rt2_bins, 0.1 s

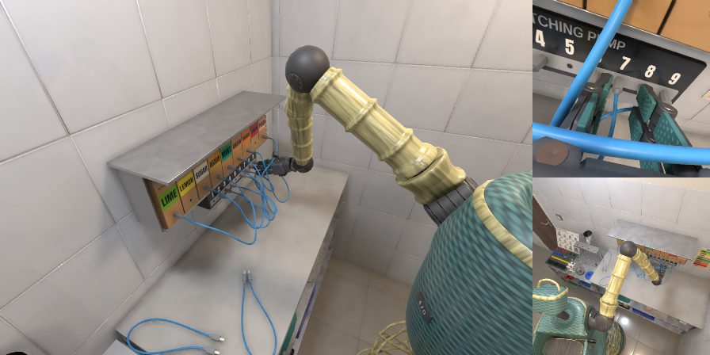R 648 -694 263, 87 -34 -37, -37 -93 1, 32. Base. Camera 502 318 919, 10 -81 -57, -99 -10 -2

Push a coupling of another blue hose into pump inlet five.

0 126 128 127 128 128 128 181 128 128 128
